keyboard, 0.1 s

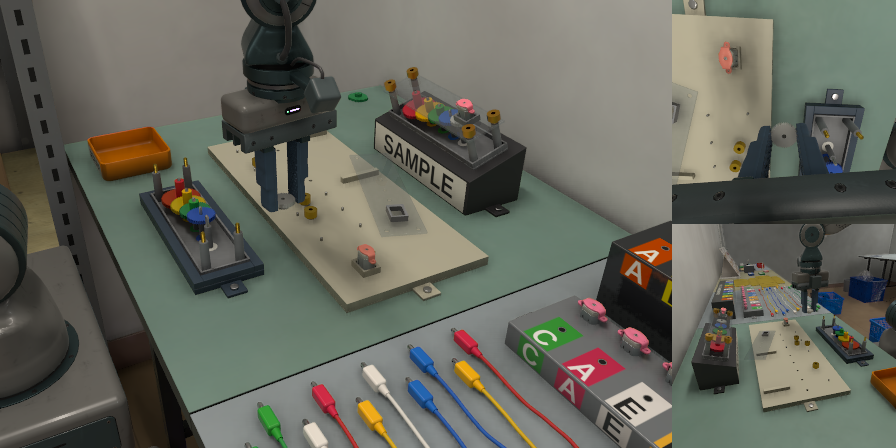R -53 363 643, 0 100 0, -80 0 -60, 24. Camera 1275, 1 53 85, 100 -1 0

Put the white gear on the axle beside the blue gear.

> a21 f1 w4 e2 x24
